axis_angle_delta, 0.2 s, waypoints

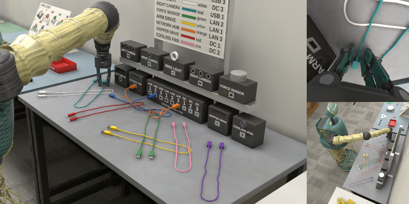R 850 279 21, 6 7 -100, -72 69 0, 28. Camera -379 -1265 751, 66 64 -39, 70 -71 1

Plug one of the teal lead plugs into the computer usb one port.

position: 0.0 0.0 -0.1; rotation: 0.82 -0.56 0.14 0.1; gripper: 2.8
